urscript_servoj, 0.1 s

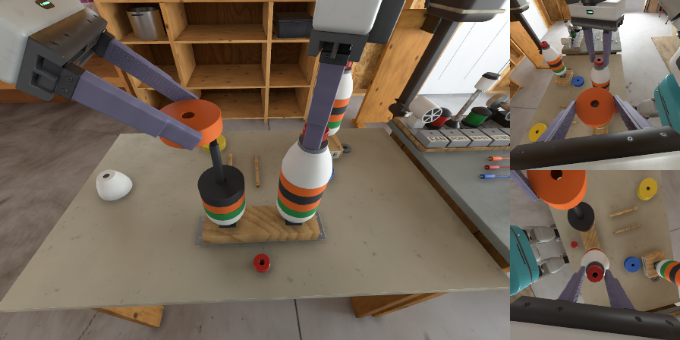R joints 126 27 -95 94 -57 99 2, 407 -94 310, 0 0 -100, 92 -39 0, 47. L joints 75 47 -32 118 -72 91 -3, 394 93 340, 17 -69 -70, -97 -24 0, 88. Torso joints 280. Base. Head 0 46. Camera 150 0 489, 69 0 -72, 0 -100 0
servoj([2.1994, 0.4661, -1.6560, 1.6415, -0.9995, 1.7251, 0.0286]) # right
rq_move(162) # right
servoj([1.3081, 0.8188, -0.5622, 2.0538, -1.2597, 1.5804, -0.0594]) # left
rq_move(79) # left
set_torso([0.280])
set_base([0.000, 0.000, 0.0000])
set_head([0.0014, 0.8097])

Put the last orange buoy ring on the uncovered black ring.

servoj([2.1379, 0.4691, -1.5771, 1.6398, -1.0438, 1.7718, -0.3975]) # right
servoj([1.3326, 0.7705, -0.6150, 2.0852, -1.3460, 1.5370, 0.0515]) # left
rq_move(104) # left
